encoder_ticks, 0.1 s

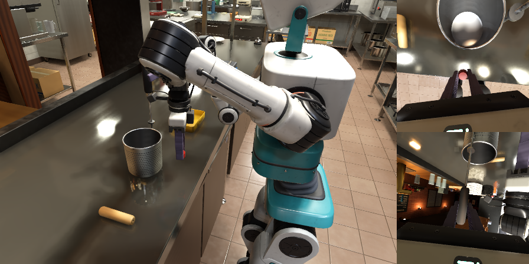R joints 38 -1 -6 126 -131 92 169, 503 -8 331, 56 79 -26, -82 58 0, 26. L joints 124 20 -125 115 -67 60 89, 372 77 102, 0 0 -100, 18 -98 0, 28. Torso joints 386. Base. Camera 147 754 620, 20 -83 -52, -97 -24 2
2476,2042,1981,3478,552,3090,3973,26,3455,2274,631,3354,1290,2727,3063,28,386,0,0,2048

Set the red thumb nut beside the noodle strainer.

2518,2039,1983,3470,556,3111,3998,0,3394,2267,597,3381,1194,2677,2978,0,386,0,0,2048
